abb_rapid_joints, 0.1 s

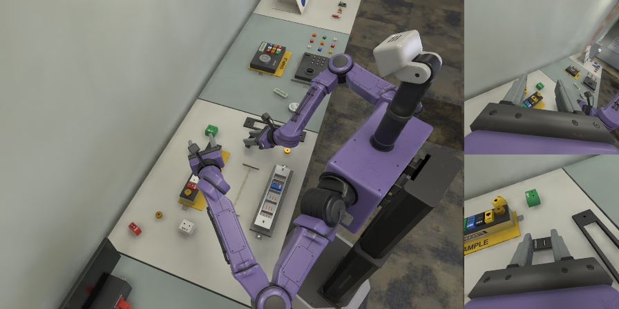R joints 90 18 68 114 -1 91 78, 508 29 70, 79 13 -60, 17 -99 0, 38. L joints 144 114 56 132 91 48 -18, 482 314 328, 80 -55 -25, -52 -83 18, 57. Torso joints 752. Base. Camera -42 752 1178, 40 -44 -80, -74 -67 1
T_ROB_R: MoveAbsJ [90.1,18.4,67.8,113.7,-1.2,90.6,77.9], vmax, fine, tool0;
T_ROB_R: g_MoveTo 37.6;
T_ROB_L: MoveAbsJ [143.5,114.1,56.1,131.9,90.7,48.0,-17.6], vmax, fine, tool0;
T_ROB_L: g_MoveTo 57.0;
Set_torso [751.5];
Set_base [0.0,0.0,0.0];

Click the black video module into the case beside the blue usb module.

T_ROB_R: MoveAbsJ [92.6,27.9,72.1,120.0,12.9,71.8,65.5], vmax, fine, tool0;
T_ROB_R: g_MoveTo 28.2;
T_ROB_L: MoveAbsJ [137.2,98.1,54.3,134.9,53.0,50.1,26.5], vmax, fine, tool0;
